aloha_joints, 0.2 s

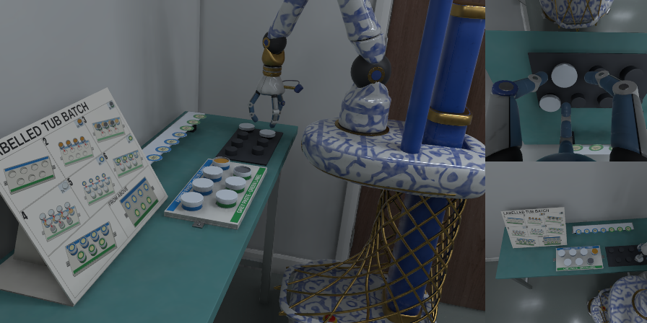R joints -13 19 -34 137 23 29 -96, 351 -92 71, 0 1 -100, 55 84 1, 65, tips 0 -41 146, 35 20 146, -35 20 146. Torso joints 500. Base. Camera 192 1422 578, 14 -91 -40, -98 -18 6
[-0.233, 0.329, -0.596, 2.395, 0.400, 0.508, -1.683, 0.46, 0.000, -0.041, 0.146, 0.035, 0.020, 0.146, -0.035, 0.020, 0.146, 0.500, 0.000, 0.000, 0.000]

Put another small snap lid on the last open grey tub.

[-0.234, 0.333, -0.605, 2.394, 0.396, 0.507, -1.686, 0.46, 0.000, -0.040, 0.146, 0.035, 0.020, 0.146, -0.035, 0.020, 0.146, 0.500, 0.000, 0.000, 0.000]
